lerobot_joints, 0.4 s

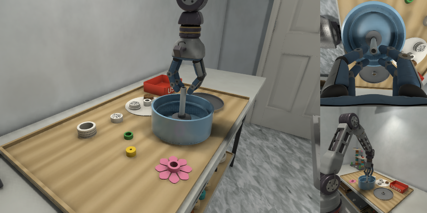R joints -15 20 115 0 44 7, 761 123 153, 0 0 -100, 99 13 0, 23, tips 19 -20 147, 18 20 147, -18 19 147, -18 -19 147. Torso joints 361. Base. Camera 509 640 362, 50 -75 -44, -83 -56 1
{"j1.pos": -14.9, "j2.pos": 20.5, "j3.pos": 115.1, "j4.pos": 0.0, "j5.pos": 44.4, "j6.pos": 7.4, "grip.pos": 18, "thumb_x.pos": 18.7, "thumb_y.pos": -19.7, "thumb_z.pos": 146.6, "index_x.pos": 18.4, "index_y.pos": 19.6, "index_z.pos": 146.6, "middle_x.pos": -18.4, "middle_y.pos": 18.8, "middle_z.pos": 146.6, "ring_x.pos": -18.4, "ring_y.pos": -19.1, "ring_z.pos": 146.6, "t1.pos": 361.3, "forward.pos": 0.0, "left.pos": 0.0, "turn_left.pos": 0.0}

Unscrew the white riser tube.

{"j1.pos": -16.0, "j2.pos": 19.1, "j3.pos": 117.4, "j4.pos": 0.0, "j5.pos": 43.6, "j6.pos": 62.7, "grip.pos": 18, "thumb_x.pos": 18.7, "thumb_y.pos": -19.5, "thumb_z.pos": 146.6, "index_x.pos": 18.4, "index_y.pos": 19.5, "index_z.pos": 146.5, "middle_x.pos": -18.4, "middle_y.pos": 18.5, "middle_z.pos": 146.3, "ring_x.pos": -18.4, "ring_y.pos": -18.7, "ring_z.pos": 146.2, "t1.pos": 361.3, "forward.pos": 0.0, "left.pos": 0.0, "turn_left.pos": 0.0}
